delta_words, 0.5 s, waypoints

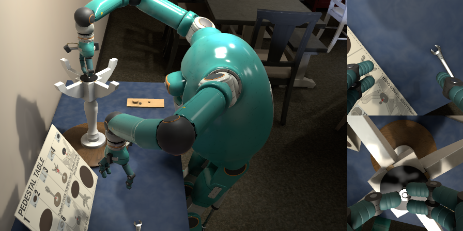R -295 696 1278, -1 100 1, -41 -2 91, 5, tips 0 -13 129, 12 9 131, -12 9 130. L -134 886 894, -1 100 0, 83 0 -55, 82, tips 0 50 145, 12 -49 147, -12 -49 147. Base. Camera 1059, 4 56 82, 100 -7 0

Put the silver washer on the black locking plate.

R right 1 down 3 away 1 close 5t500503498i500498499m500497498 L right 0t500500500i500500500m500500500 B500500500
